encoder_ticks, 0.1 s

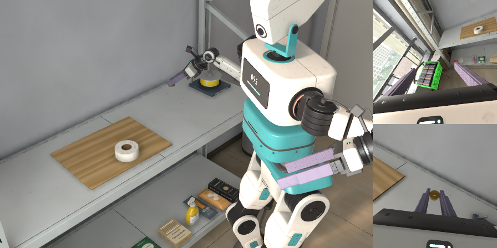R joints -31 17 66 115 -133 63 -10, 253 -678 872, 61 -44 -66, -59 -81 0, 31. L joints 95 137 -59 116 -40 74 -63, 274 472 1226, 79 -35 -50, -57 -73 -39, 128. Torso joints 377. Base. Camera 727 1168 1904, -24 -80 -56, -96 29 0
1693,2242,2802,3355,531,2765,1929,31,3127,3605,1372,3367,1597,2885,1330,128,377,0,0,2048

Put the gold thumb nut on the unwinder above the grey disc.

1657,2222,2869,3338,563,2757,1916,1,3127,3605,1371,3366,1597,2885,1330,128,377,0,0,2048
